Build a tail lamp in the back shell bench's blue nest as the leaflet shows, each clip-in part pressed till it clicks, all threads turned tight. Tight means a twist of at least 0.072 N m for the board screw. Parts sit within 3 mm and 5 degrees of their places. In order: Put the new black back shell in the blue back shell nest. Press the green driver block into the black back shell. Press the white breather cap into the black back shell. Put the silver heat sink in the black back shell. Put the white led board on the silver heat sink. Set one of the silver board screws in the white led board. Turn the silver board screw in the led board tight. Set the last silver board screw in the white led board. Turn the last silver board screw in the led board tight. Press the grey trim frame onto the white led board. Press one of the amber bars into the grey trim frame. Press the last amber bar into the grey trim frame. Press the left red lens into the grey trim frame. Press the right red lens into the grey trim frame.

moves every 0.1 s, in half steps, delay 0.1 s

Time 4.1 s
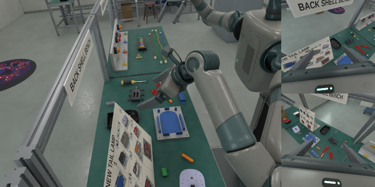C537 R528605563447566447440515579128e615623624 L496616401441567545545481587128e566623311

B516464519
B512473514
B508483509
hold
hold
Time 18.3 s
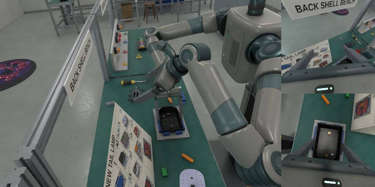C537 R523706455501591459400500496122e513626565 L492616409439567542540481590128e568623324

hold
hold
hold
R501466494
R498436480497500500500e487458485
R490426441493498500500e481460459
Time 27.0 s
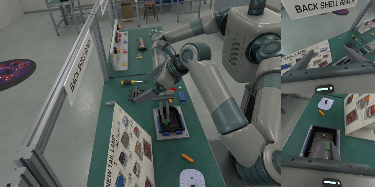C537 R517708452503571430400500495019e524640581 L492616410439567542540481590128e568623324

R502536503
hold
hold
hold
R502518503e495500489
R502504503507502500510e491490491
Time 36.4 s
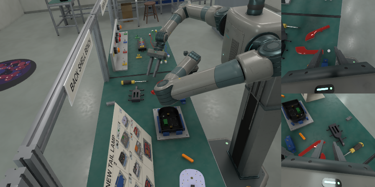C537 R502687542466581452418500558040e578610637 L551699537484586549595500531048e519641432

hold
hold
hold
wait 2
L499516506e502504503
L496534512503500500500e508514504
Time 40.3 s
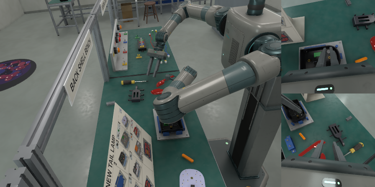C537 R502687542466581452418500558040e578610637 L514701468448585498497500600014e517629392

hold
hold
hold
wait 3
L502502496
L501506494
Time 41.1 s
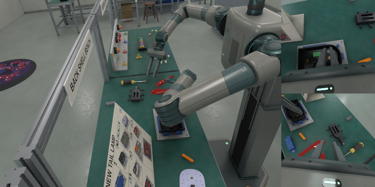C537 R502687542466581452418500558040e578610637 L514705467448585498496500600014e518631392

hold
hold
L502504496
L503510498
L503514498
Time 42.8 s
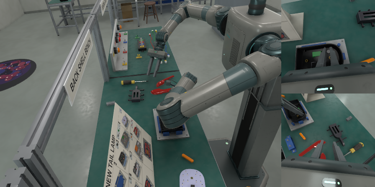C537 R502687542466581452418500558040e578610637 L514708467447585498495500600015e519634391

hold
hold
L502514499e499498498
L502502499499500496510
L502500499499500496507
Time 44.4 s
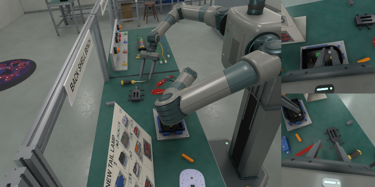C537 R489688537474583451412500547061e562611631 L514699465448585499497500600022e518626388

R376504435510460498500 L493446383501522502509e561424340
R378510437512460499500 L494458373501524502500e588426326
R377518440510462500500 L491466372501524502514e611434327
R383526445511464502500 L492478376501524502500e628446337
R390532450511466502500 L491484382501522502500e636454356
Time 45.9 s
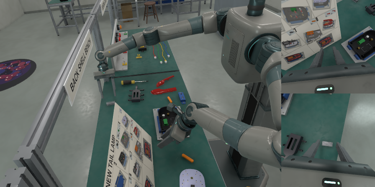C537 R431700510507591460401501486072e509621555 L507687399450583523539498592040e582601315

hold
hold
hold
hold
hold
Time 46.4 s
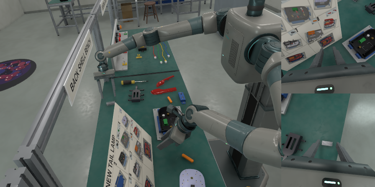C537 R431701510506591460401501486072e509622555 L506687398450583524540498592040e584602315

hold
hold
hold
hold
hold
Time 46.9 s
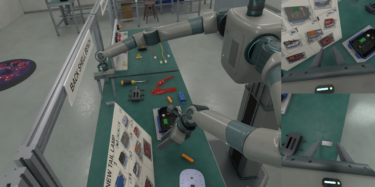C537 R431701510506591460401501486072e509622555 L507687398450583524540498592040e583602315

R507496503 L502498503
R506496505 L503498505
hold
R505498504
hold
hold
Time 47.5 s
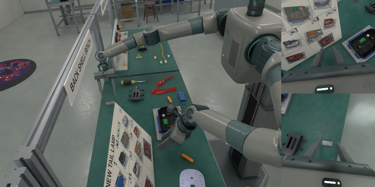C537 R431701511506591460401500486072e509622556 L507687398450583524540498592040e583602315

R507498503
R508496501498500501500
hold
hold
hold
R504498502
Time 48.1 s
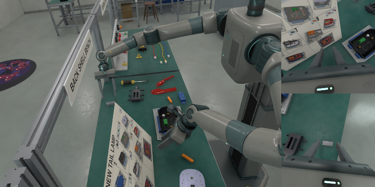C537 R432700511506591460401500486072e510622558 L507687398450583524540498592040e583602315

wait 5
R504496502
hold
hold
hold
R504498502
hold
hold
R504498502501498502500
hold
hold
R504498502
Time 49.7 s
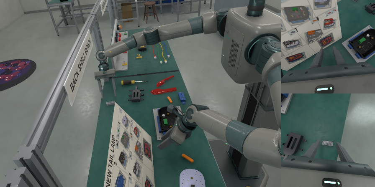C537 R432700511506591460401500485072e510621558 L507687398450583524540498592040e583602315

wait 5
R505518497
R506538491499502498500
R506548488
R504544492
R505538497
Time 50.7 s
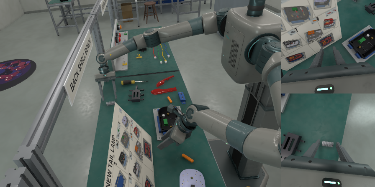C537 R432706509506591460401500486072e510625554 L507687398450583524540498592040e583602315

R506530501e499518450
R506520501 L502498503
hold
hold
R507496503501500502460
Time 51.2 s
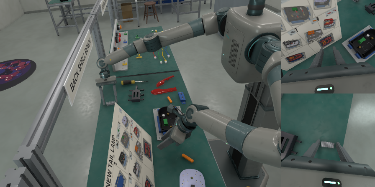C537 R432713509506591459401500486072e510628546 L507687399450583524540498592040e583601315

R507496503501500502460
R505496504500500500460
R506496501500500500490
R507496500500500500490
R507496503500500500490
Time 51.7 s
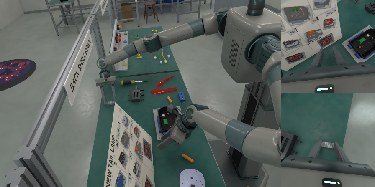C537 R432713509506591460401500486055e510628546 L507687399450583524540498592040e583601315

hold
hold
hold
hold
hold
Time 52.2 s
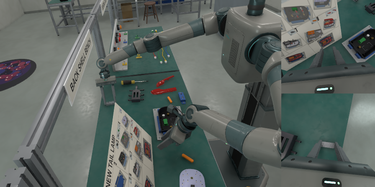C537 R431713509506591460401500486055e510628545 L507687399450583524540498592040e583601315

hold
hold
R508496501
R510496503
R510496503
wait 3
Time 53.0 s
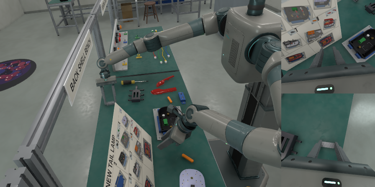C537 R432713509506591460401500486055e510628547 L507687399450583524540498592040e583601315

R510464498500502500500
R514434495500504500500
R526424492500512500500
R542442483498518501500
R552458473498524501500
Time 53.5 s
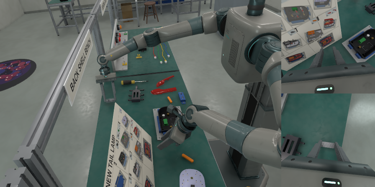C537 R433704508505592460401500489055e510623559 L507687399450583524540498592040e583601315

R557466470497526500500
R567466463499532498500
R580468454499538498500
R593466447499544498500
R600466444497548500500
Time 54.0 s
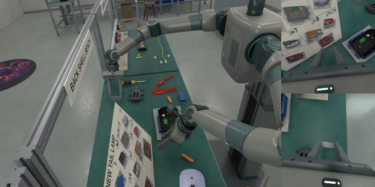C537 R446696500495592461401499512055e515615579 L507687399450583524540498592040e583602315

R603466442497550500500
R607468440499552498500e506484515
R608470441498552497500e504524502
R608474441499554498500e499544488
R610480440499556498500
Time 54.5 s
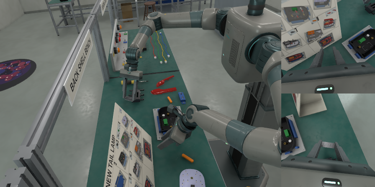C537 R469689487480592465412499548055e518610586 L507687399450583524540498592040e583601315

R613488438500558500500
R619496436500560500500
R621504435500560500500
R623510435499560498500e470548374
R623512435497560500500e473538353
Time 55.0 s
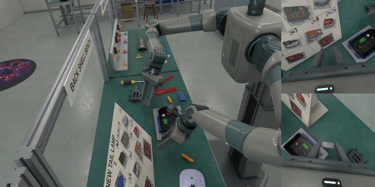C537 R494688472467592477442499581055e513619572 L507687399450583524540498592040e583601315

R624512437500560500500e480542338
R621518439500558500500e492546332
R616530443500554500500e500528334
R589548457500544500500e503500361
R556568475500528500500e504494409
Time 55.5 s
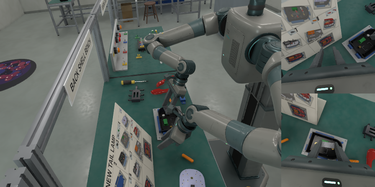C537 R521692457460591493483500599055e509628537 L507687398450583524540498592040e583602315

R527572493e506508459
R510560500
R504536502
R501516502
hold
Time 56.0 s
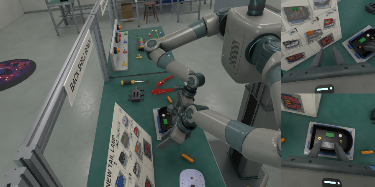C537 R528705454460591499495500600055e510630525 L507687399450583524540498592040e582602315

hold
hold
R502498503
hold
hold
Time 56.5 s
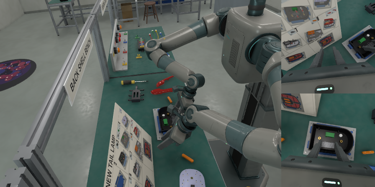C537 R528706454460591498495500600055e510631525 L507687399450583524540498592040e583602315

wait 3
R498498501
R497500502
hold
hold
R501498502
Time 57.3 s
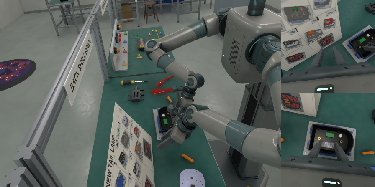C537 R527706454460591498495500600055e510631526 L507687399450583524540498592040e583602315

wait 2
R502502503500502500500
R503504508
R503504508
R502502506
R502504503498500501500
R501508502
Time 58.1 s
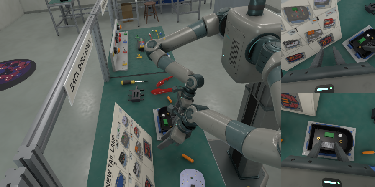C537 R527707454460592499496500600055e511632526 L507687399450583524540498592040e583602315

R501510502
R501510502
hold
hold
hold
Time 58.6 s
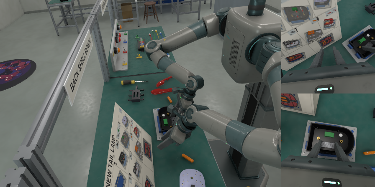C537 R527709454459591498496500600055e511633527 L507687399450583524540498592040e583602315

R504500502500500500510
R504500502500500500507
hold
R501498502
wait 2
R498462501
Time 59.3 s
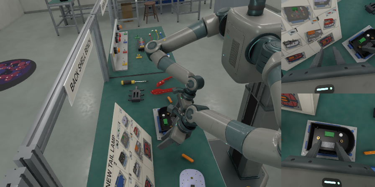C537 R527709454459591498496500600062e511633527 L507687399450583524540498592040e583602315

R490426500501498502500e486448498
R461406490500492503500e480424509
R431412485501482504500e478416525
R402430496499472506500e480416558
R391444515497466507500
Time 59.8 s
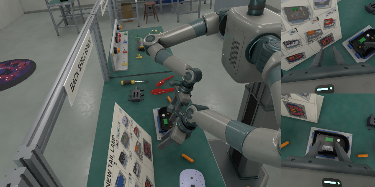C537 R521696453458591496491500600062e508622528 L507687398450583524540498592040e582601315

R410460560496462508500
R441474600496462508500
R471486630494464509500e525472685
R488494640496466508500e542476688
R497496642495468506500e560474690
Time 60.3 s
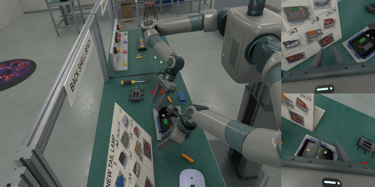C537 R504688467456588482464501593062e508610558 L507687399450583524540498592040e583602315

R498498640496470505500e578478692
R497498642496470505500e598476688
R497498642497470507500e614472679
R498498643496470505500e631470669
R499496642495470506500e642466654
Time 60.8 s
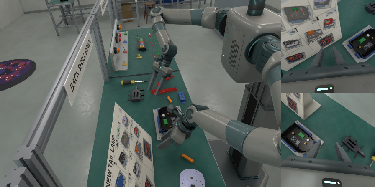C537 R503688499458585469442501582062e527604601 L507687399450583524540498592040e583602315

R499498642495470506500e647464634 Le493498500
R499496638496470508500e645462609
R498496626496472505500
R498496612498474504500
R497496593498478504500
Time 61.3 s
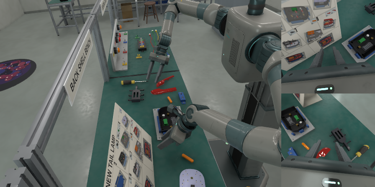C537 R503687530463582457425501566062e560596630 L507687399450583524540498592040e583601315

R499498557
hold
hold
hold
R503498500
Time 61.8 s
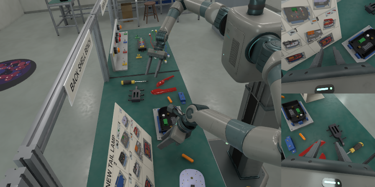C537 R502687542466581452419500559062e571594635 L507687399450583524540498592040e583601315

R503498500
hold
B499501500
B491507500
B480518501
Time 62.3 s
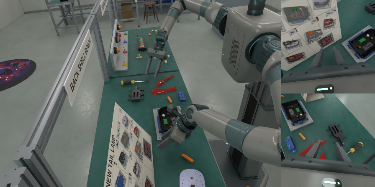C537 R502687542466581452419500559062e572594635 L507687399450583524540498592040e583601315

B469527501
B462533501
B460535501
B463532501
B471525501
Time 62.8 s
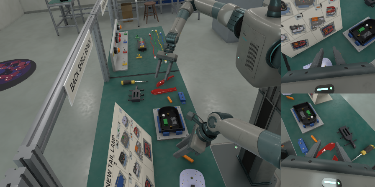C537 R520686528466581452419500558062e589594621 L525687384449583523540498592040e601601301

B482515501
hold
hold
hold
hold
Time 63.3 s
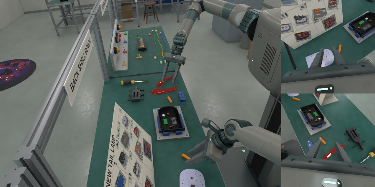C537 R528687521466581452419500558062e597594614 L533687377450583523540498592040e609601294

hold
hold
hold
hold
hold
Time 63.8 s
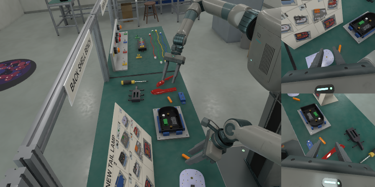C537 R528687521466581452419500558062e597594614 L534687377449583523540498592040e610601294

hold
hold
hold
L510522459497484495500
L517544420496468491500
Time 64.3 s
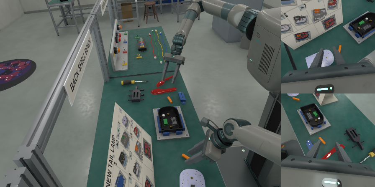C537 R528687521466581452419500558062e597594614 L533687377450583523540498592040e610601294

L521560395494458487500
L522558399495460489500
L517546430496472491500e510508498
L509530464e498502501
L504514488
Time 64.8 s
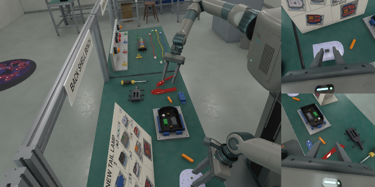C537 R528687521466581452419500558062e597594614 L537699359452588508515499599040e617605292

hold
hold
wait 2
L501498502
hold
hold
